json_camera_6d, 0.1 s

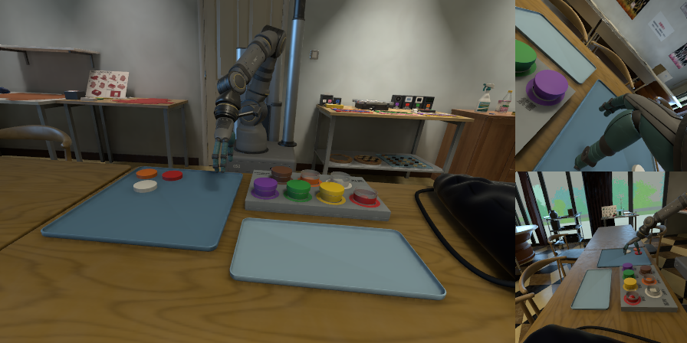R -84 -23 641, -3 94 35, -19 34 -92, 77, tips 12 -6 105, 20 84 105, 5 84 105. Base. Camera 299, 4 -93 -36
{"arm": {"position": [-0.084, -0.023, 0.641], "rotation": [0.981, 0.091, -0.169, -0.190, 0.342, -0.920], "gripper": 0.077, "thumb": [0.012, -0.006, 0.105], "index": [0.020, 0.084, 0.105], "middle": [0.005, 0.084, 0.105]}, "base": [0.000, 0.000, 0.000]}

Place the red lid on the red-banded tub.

{"arm": {"position": [-0.151, -0.037, 0.670], "rotation": [0.936, 0.158, -0.314, -0.349, 0.323, -0.880], "gripper": 0.077, "thumb": [0.012, -0.006, 0.105], "index": [0.020, 0.084, 0.106], "middle": [0.005, 0.084, 0.105]}, "base": [0.000, 0.000, 0.000]}
